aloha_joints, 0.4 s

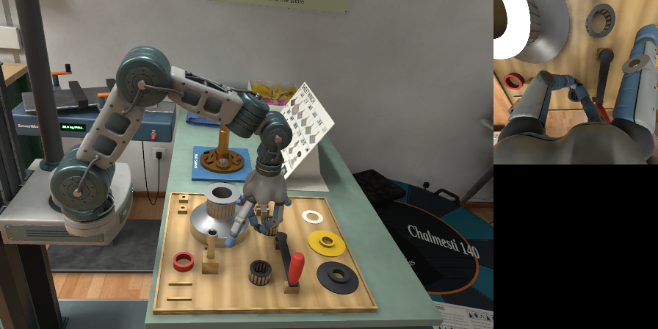R joints 65 -68 22 96 0 61 49, 533 -129 957, 1 0 -100, 70 -72 0, 10, tips 0 -17 158, 119 0 143, 0 12 158, -114 0 146. Torso joints 583. Base. Camera 374 -851 1550, 13 86 -50, 99 -9 10
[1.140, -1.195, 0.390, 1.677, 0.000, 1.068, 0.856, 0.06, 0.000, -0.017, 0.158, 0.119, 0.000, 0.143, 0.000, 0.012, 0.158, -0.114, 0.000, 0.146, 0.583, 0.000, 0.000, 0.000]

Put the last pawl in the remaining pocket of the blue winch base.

[1.162, -1.259, 0.312, 1.635, -0.002, 1.188, 0.934, 0.00, 0.000, -0.015, 0.157, 0.119, 0.000, 0.143, 0.000, 0.007, 0.156, -0.114, 0.000, 0.146, 0.582, 0.000, 0.000, 0.000]
